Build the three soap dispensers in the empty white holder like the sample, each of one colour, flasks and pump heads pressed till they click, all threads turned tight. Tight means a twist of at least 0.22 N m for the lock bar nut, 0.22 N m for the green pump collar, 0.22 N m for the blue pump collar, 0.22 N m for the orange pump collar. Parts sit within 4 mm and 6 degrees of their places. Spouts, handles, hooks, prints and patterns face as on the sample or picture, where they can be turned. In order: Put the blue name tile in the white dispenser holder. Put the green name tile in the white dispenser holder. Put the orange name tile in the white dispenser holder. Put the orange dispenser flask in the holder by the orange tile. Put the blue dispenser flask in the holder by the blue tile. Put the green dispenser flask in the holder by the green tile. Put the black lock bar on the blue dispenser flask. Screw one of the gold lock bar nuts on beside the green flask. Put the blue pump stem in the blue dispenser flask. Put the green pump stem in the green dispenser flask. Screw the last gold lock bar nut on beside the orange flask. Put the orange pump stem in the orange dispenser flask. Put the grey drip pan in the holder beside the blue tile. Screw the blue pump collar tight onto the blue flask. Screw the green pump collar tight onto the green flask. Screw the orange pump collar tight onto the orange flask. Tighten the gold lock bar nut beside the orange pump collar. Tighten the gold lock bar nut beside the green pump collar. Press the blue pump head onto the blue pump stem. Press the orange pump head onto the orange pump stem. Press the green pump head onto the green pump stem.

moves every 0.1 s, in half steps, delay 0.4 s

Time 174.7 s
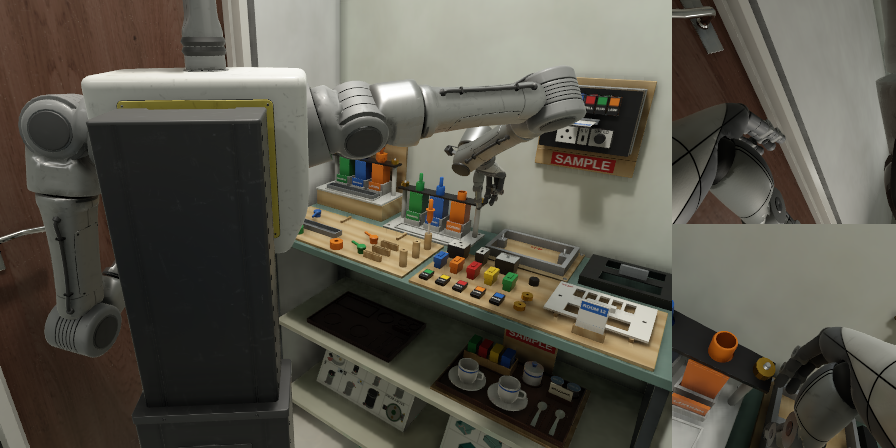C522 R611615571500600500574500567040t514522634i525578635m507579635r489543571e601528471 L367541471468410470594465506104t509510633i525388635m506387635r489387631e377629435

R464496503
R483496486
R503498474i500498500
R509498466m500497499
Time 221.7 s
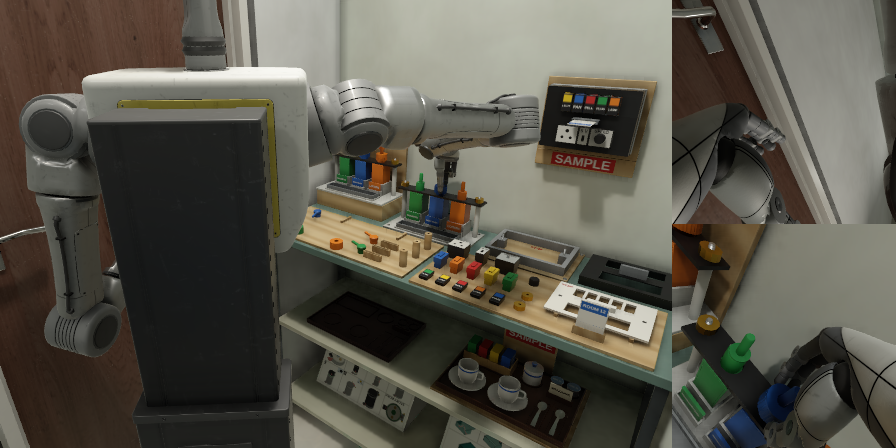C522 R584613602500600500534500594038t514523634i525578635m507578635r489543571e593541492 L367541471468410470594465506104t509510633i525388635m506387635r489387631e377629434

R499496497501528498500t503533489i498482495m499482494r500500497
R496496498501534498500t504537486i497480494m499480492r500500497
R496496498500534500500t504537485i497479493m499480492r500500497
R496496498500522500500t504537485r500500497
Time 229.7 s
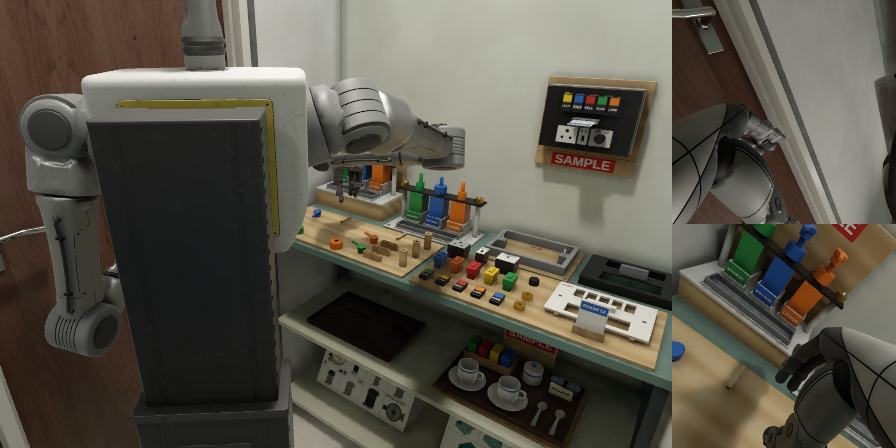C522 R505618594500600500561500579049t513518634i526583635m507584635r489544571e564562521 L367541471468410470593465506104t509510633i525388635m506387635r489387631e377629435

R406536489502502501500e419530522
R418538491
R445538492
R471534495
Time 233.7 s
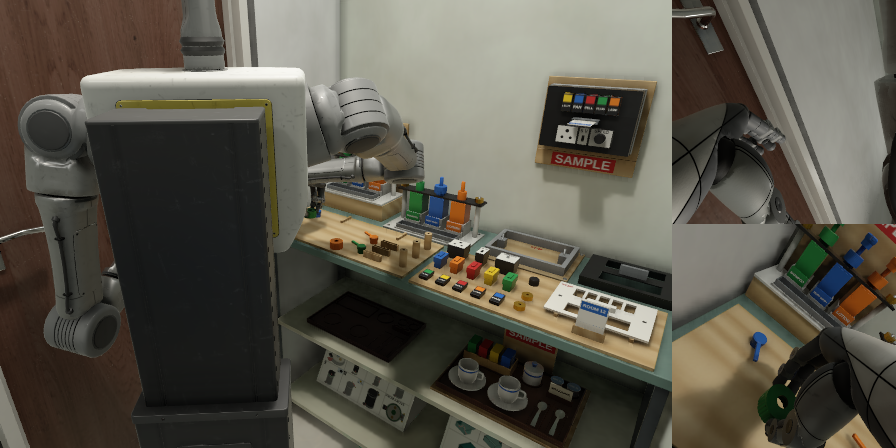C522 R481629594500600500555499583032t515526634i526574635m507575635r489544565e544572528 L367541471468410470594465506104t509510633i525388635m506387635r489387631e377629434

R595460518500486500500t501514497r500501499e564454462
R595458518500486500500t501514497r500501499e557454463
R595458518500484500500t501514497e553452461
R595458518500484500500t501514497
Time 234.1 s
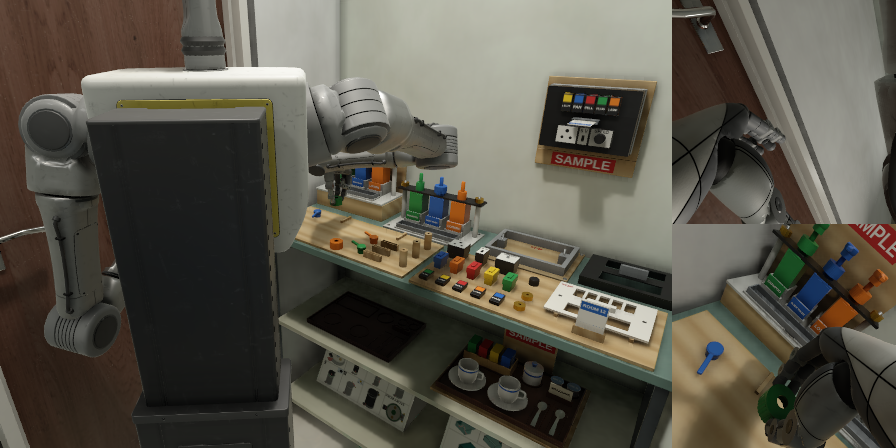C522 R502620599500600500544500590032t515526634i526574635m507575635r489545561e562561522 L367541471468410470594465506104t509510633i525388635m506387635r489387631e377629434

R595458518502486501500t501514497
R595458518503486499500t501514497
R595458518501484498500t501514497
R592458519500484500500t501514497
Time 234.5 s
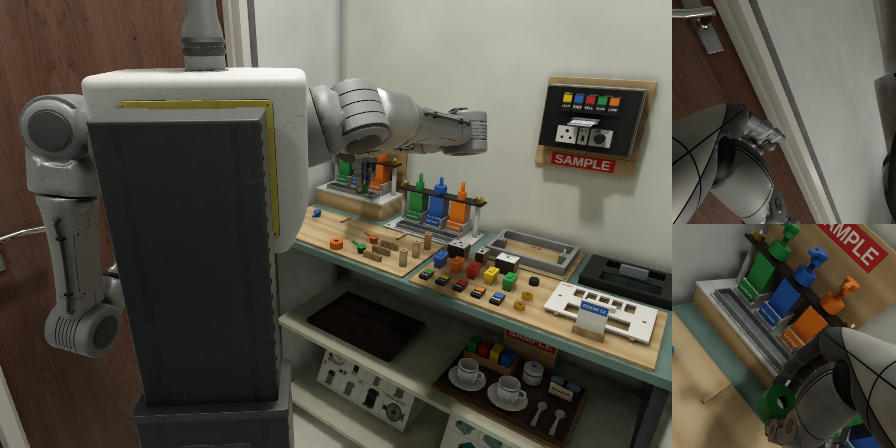C522 R523612603500600499533501594032t515526634i526574635m507575635r489546560e576551514 L367541471468410470594465506104t509510633i525388635m506387635r489387631e377629435

R592458519500484500500t501514497e518456480
R591462518502486501500t501514497
R585470515503488499500t501514497
R568486513501490498500t501514497
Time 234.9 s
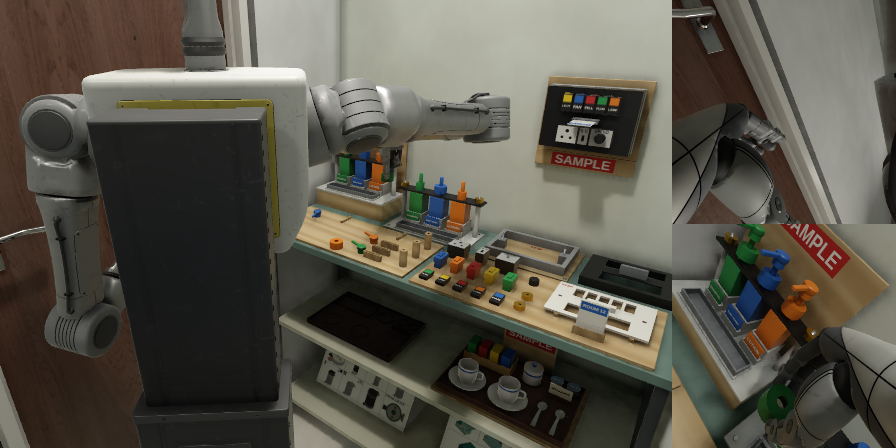C522 R544603608500600500522500598032t515526634i526574635m507574635r489546560e584542507 L367541471468410470594465506104t509510633i525388635m506387635r489387631e377629435

R542506507501492498500t501514497
R517512502t501514497
R504506500500498500500t501514497
Rt501514497
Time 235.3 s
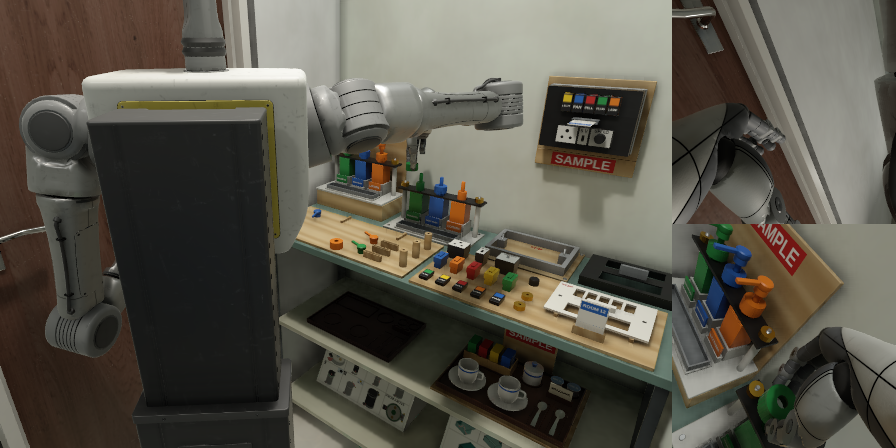C522 R566596613500600500510500599032t515526634i526574635m507574635r489546560e587534502 L367541471468410470594465506104t509510633i525388635m506387635r489387631e377629435

Rt501514497
Rt501514497
R497498496t501514497
Rt501514497
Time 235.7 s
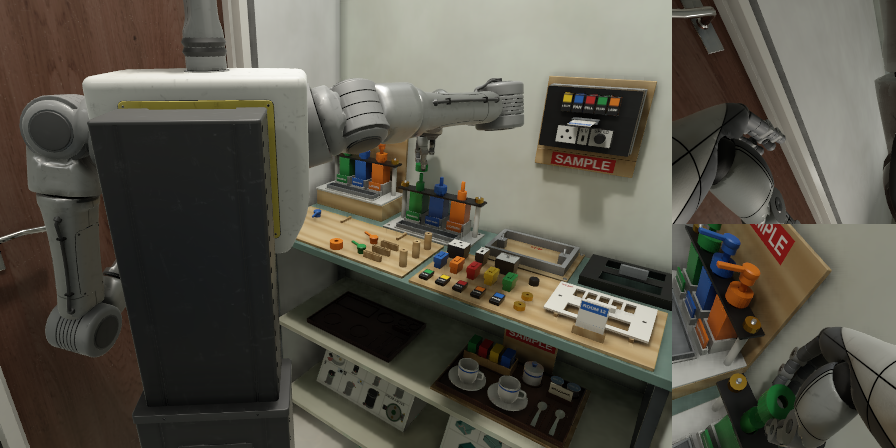C522 R570598614500600500507500600032t515526634i526574635m507574635r489546560e587535503 L367541471468410470594465506104t509510633i525388635m506387635r489387631e377629435

R499506497t501514497
R500514496498500499500t501514497
R498522495t501514497
R497526496t501514497
R496528498t501514497
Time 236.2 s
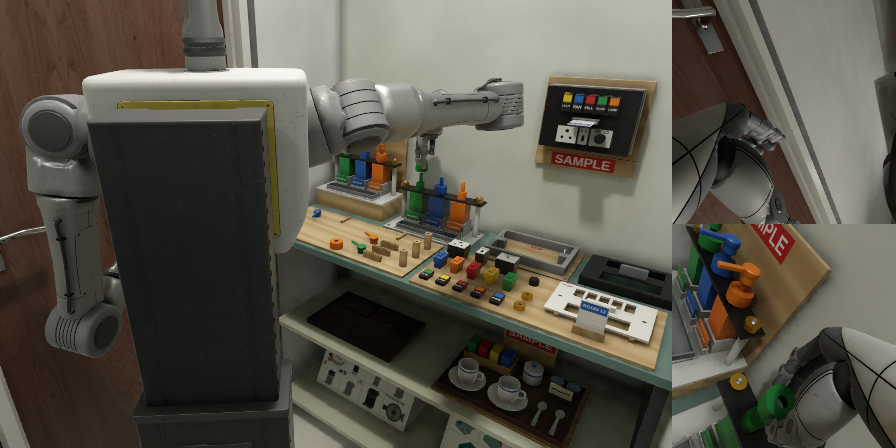C522 R570599614500600500507500600032t515526634i526574635m507574635r489546560e587535503 L367541471468410470594465506104t509510633i525388635m506387635r489387631e377629435

R498526499t501514497
R498522499t501514497
R498520499t501514497
R497518496t501514497
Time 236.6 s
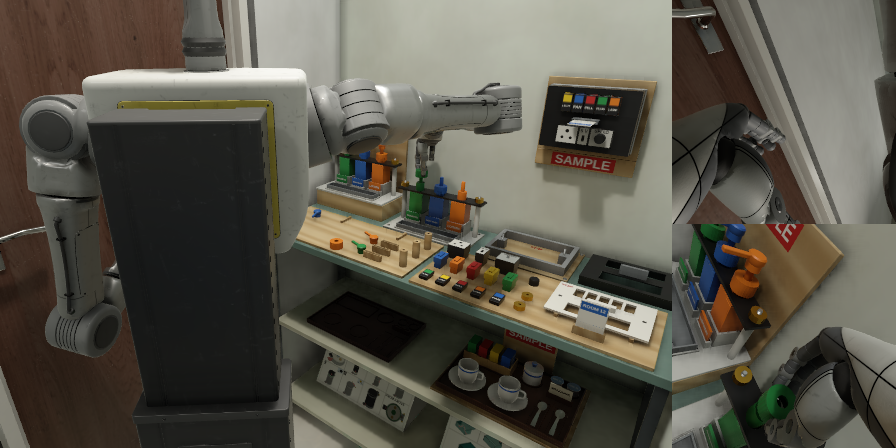C522 R570604614500600499507501600032t515526634i526574635m507574635r489546560e587537503 L367541471468410470594465506104t509510633i525388635m506387635r489387631e377629435

R497514496t501514497
R499508497t500514497
Rt500513497
Rt500513497
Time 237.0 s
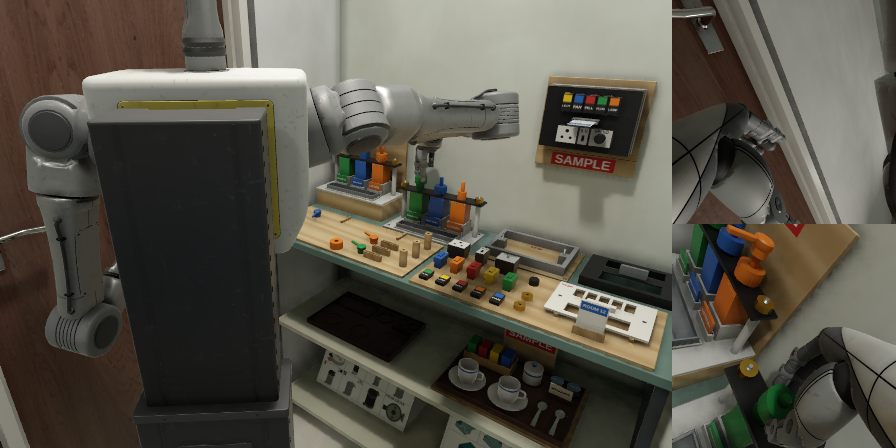C522 R570609614500600499507501600032t515526634i526574635m507575635r489546560e586540504 L367541471468410470594465506104t509510633i525388635m506387635r489387631e377629435

Rt500513497
Rt500510498i499494499m500495499
R499500493t500503500i500498500m500498500
R500498488t500499500i500501500m500501500
R499498486
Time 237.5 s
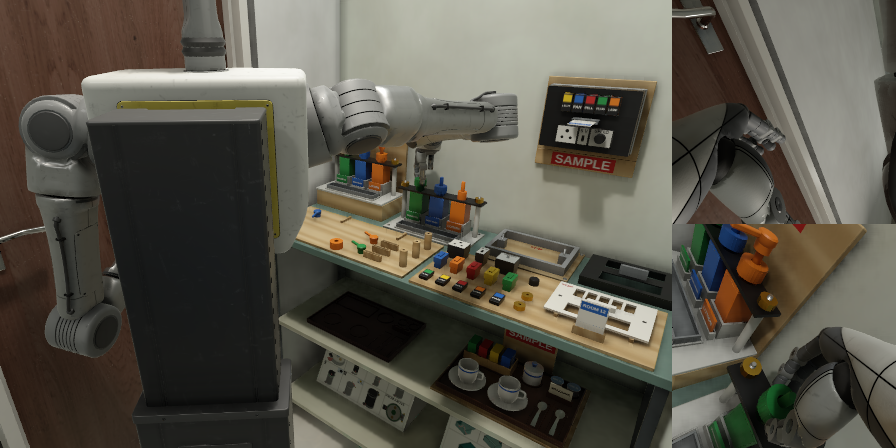C522 R570611614500600499507501600032t515526634i526574636m507575635r489546560e586542504 L367541471468410470594465506104t509510633i525388635m506387635r489387631e377629435

R497498485500500500500t500499500i500501500m500501500
R497498485
R500498484501500498500t499497500i499500499m500500499
R515500481t499493500i499504499m500503499r500499503
R533500477t498490500i498507499m500506499r500499506
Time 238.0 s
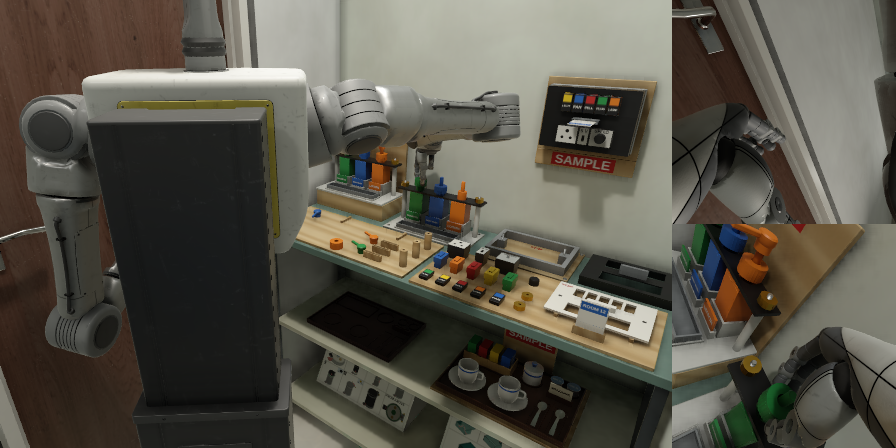C522 R570610613500600499507501600036t514525634i527577636m507577636r489546560e587541503 L367541471468410470594465506104t509510633i525388635m506387635r489387631e377629435

R536498472t499493500i498504499m500506499r500499506
R529498468m500504500r500499506
R518498464t500499500i498496499r500499505
R502498462i499494500m500499500r500498504
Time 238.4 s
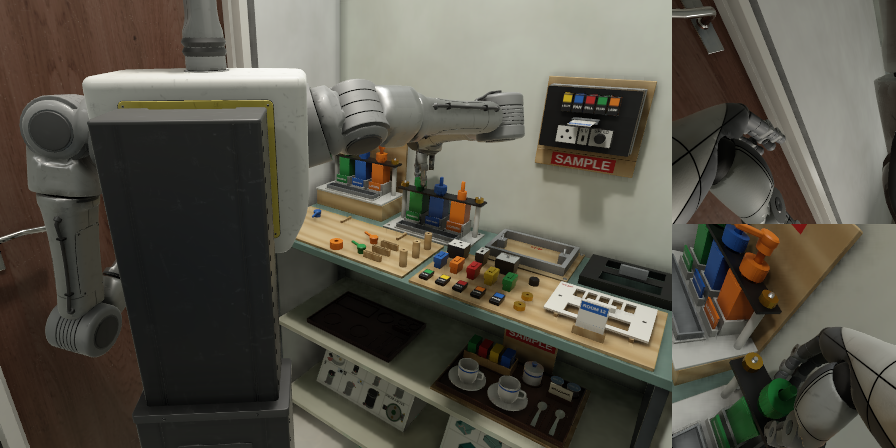C522 R572610611501600500507499600048t514521634i527587636m507583635r489546561e589540499 L367541471468410470594465506104t509510633i525388635m506387635r489387631e377629435

R485496465i500496500r500499503e511486481
R472496468
R458500477
R448500487i502499501
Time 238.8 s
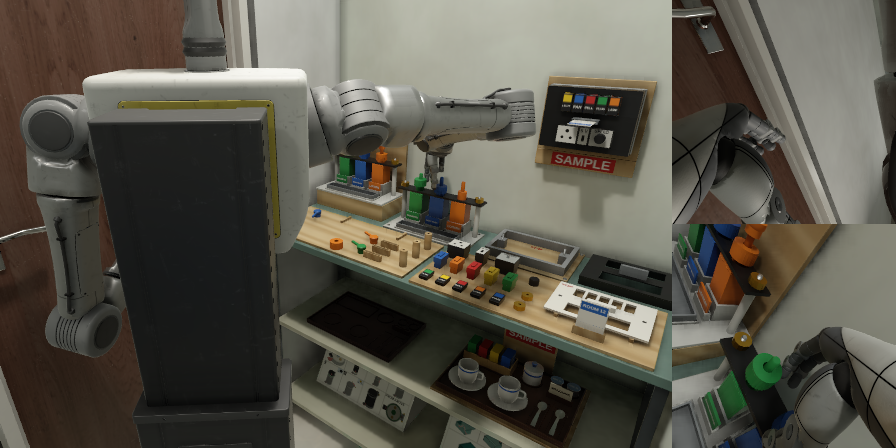C522 R578611604501600500507500600057t513515634i525589635m507588635r489544569e592538493 L367540471468410470594465506104t509510633i525388635m506387635r489387631e377629435

R448500503i503501501
R451502514
R454504525i501501500
R466504534m502510503
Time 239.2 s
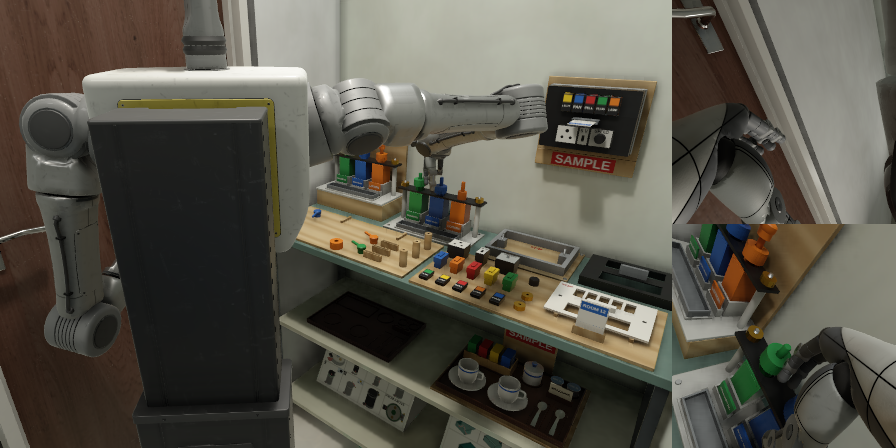C522 R573610599501600500508499600055t513515634i524585635m507587635r489543571e594536491 L367540471468410470594465506104t509510633i525388635m506387635r489387631e377629434

R481506540i499501500m501513504
R498506538m501513503
R515502531m500511501
R527496522
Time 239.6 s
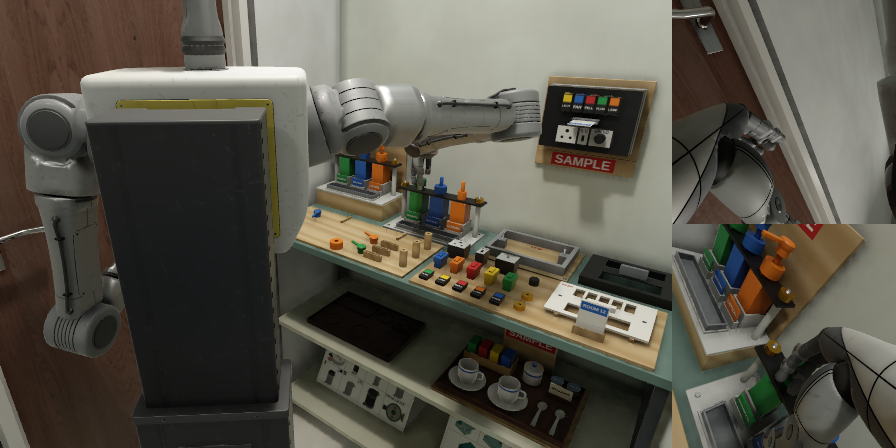C522 R564610601501600501508499600050t513515634i526586636m506577633r489544571e592539494 L367541470468410470594465506104t509510633i525388635m506387635r489387631e377629434

R537492511m499502500
R541494504m499496500
R541496495m499494499
R542498486m500494499
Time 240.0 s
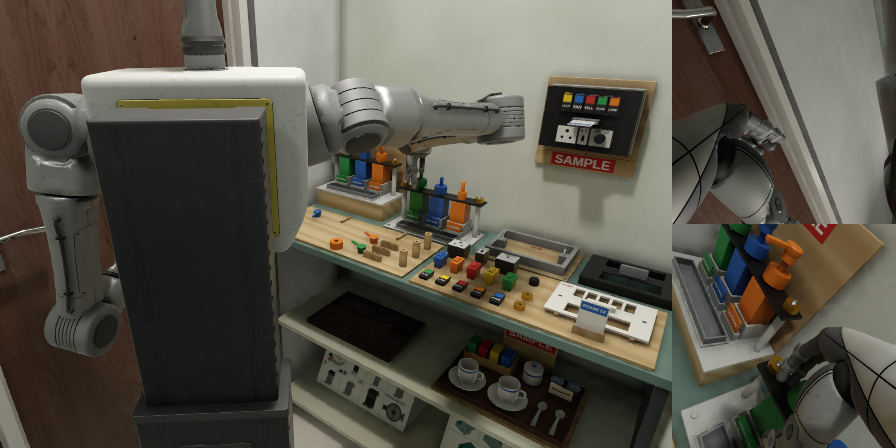C522 R562612609501600500507500600057t513515634i525586636m508591636r489544571e588542500 L367541471468410470594465506104t509510633i525388635m506387635r489387631e377629435

R536498476m500497499e511486483
R526498469i499495500
R514498462i499493500
R499498461i500492499
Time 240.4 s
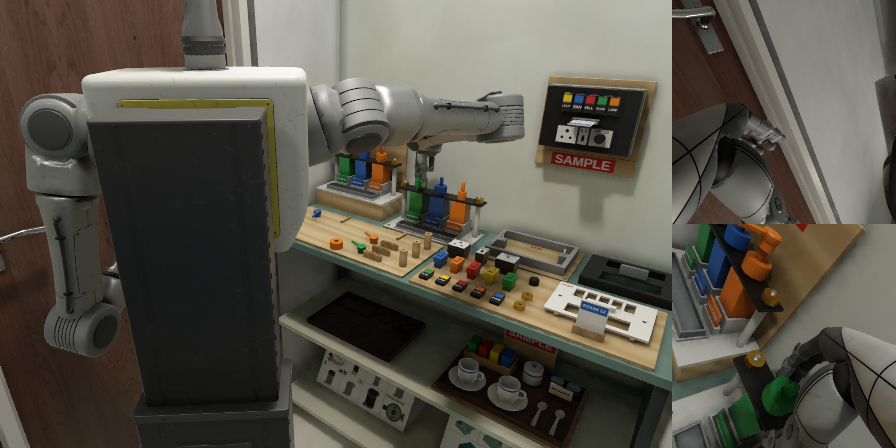C522 R571611611501600500507500600058t513515634i526589636m507590636r489544571e588541500 L367541471468410470594465506104t509510633i525388635m506387635r489387631e377629434

R484498464
R469498469
R457500479i501500500
R448500490
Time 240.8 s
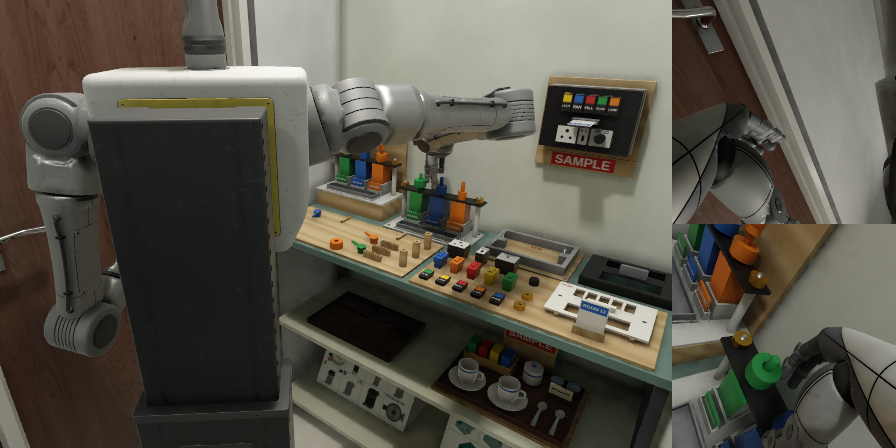C522 R578611605501600500507500600056t513515634i525588636m507587635r489544571e591538495 L367541471468410470594465506104t509510633i525388635m506387635r489387631e377628434

R449500502i501503501
R449500513499498502500i501504501
R454504525m502504501
R466506534m502509502
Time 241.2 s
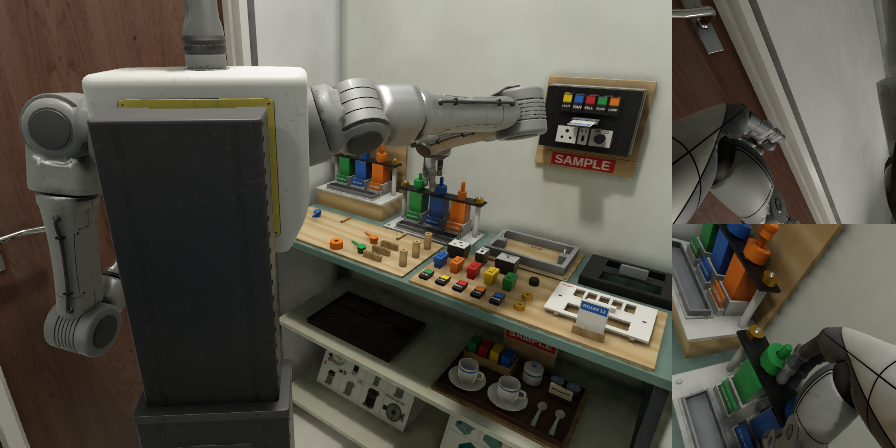C522 R573611599501600501508499600053t513515634i525582634m507587635r489544571e594537491 L367540471468410470594465506104t509510633i525388635m506387635r489387631e377628434

R482506538i500501500m502512503
R497506539m501515504
R514504533m500512502
R526498523
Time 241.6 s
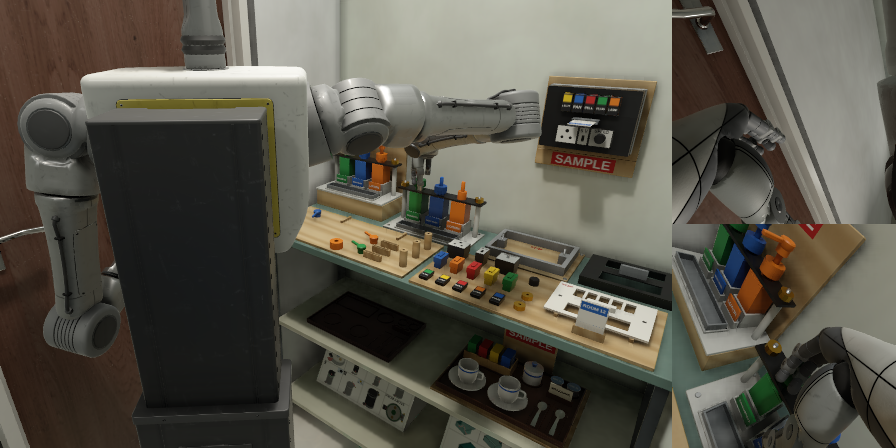C522 R564610601501600501508499600050t513515634i526586636m506578633r489544571e592540494 L367541470468410470594465506104t509510633i525388635m506387635r489387631e377628434

R535494510m499503500e496492507
R539492503m499496500
R542494494m499494499
R542498486m499494499
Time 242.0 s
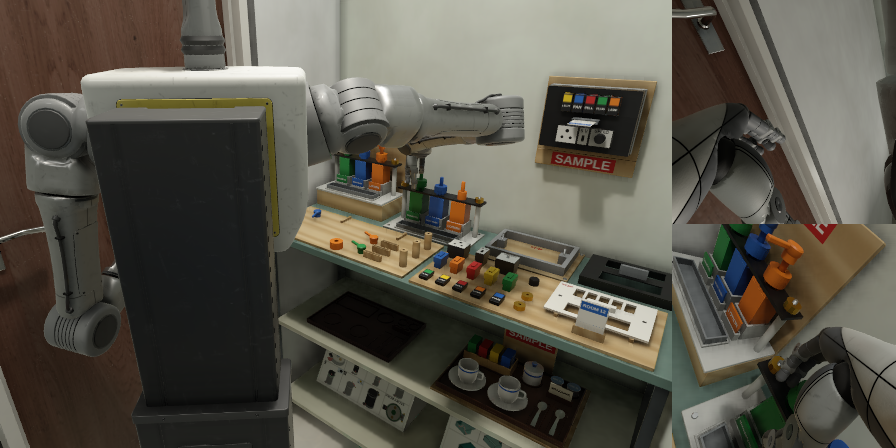C522 R562612609500600500507500600057t513515634i526586636m508591636r489544571e588543500 L367541471468410470594465506104t509510633i525388635m506387635r489387631e377628434

R538500477
R529498468i498494500
R516498463i498493500
R501498462i499492500
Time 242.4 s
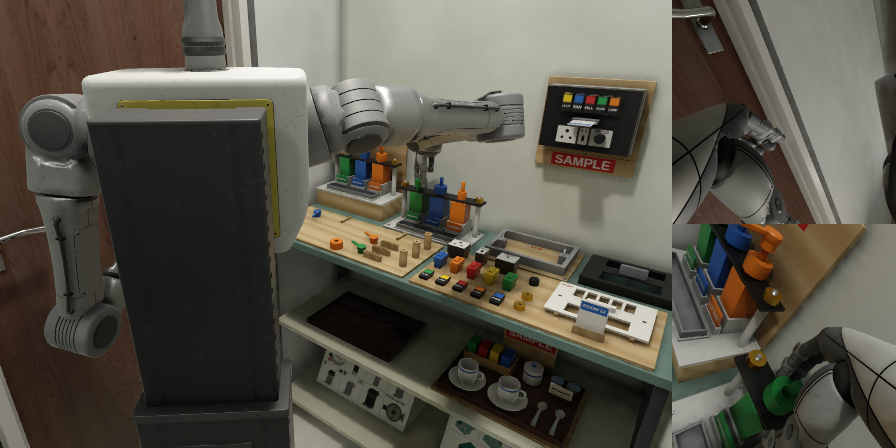C522 R571611611500600500507500600058t513515634i527589636m507590636r489544571e588541500 L367541471468410470594465506104t509510633i525388635m506387635r489387631e377629434

R484498464
R470498467
R458500477
R448500490i501501499
